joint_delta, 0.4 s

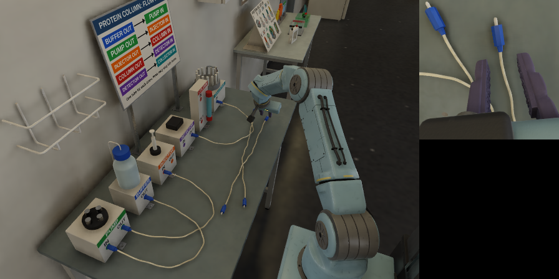R joints 63 56 14 72 -56 46 54, 417 -608 53, -2 -43 -90, -100 4 0, 27. Torso joints 527. Base. Camera 192 491 821, 31 -70 -64, -92 -39 -2

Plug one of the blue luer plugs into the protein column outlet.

R496505495493500506504500 B500500500
